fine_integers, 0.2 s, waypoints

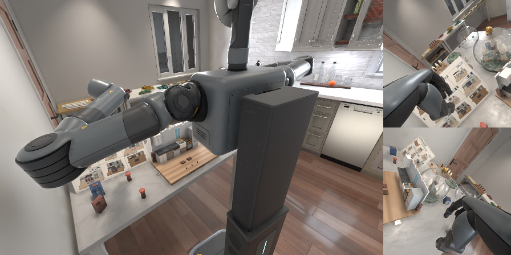R 514 -291 1154, 2 1 -100, 75 66 2, 32, tips 17 12 124, 26 78 125, 6 44 75, -13 41 66. L 458 379 1204, 1 1 -100, -100 0 -1, 18, tips 17 -30 123, 25 -64 125, 6 -64 124, -13 -40 67. Base. Camera -347 388 1524, 79 -42 -45, -49 -87 -5
51434,-29051,115371,12856,28549,210,3215,1730,1221,12375,2636,7799,12507,560,4374,7508,-1315,4064,6632,45770,37909,120401,-22068,22160,-76,1811,1703,-2960,12326,2508,-6430,12464,560,-6412,12410,-1309,-4007,6673,0,0,0

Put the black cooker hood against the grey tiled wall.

50868,-29529,114709,10482,29532,97,2922,1634,1454,12375,2631,7792,12499,560,4377,7443,-1315,4064,6733,45800,37921,120383,-22069,22161,-71,1836,1714,-2968,12327,2548,-6512,12400,560,-6412,12418,-1318,-4001,6625,0,0,0
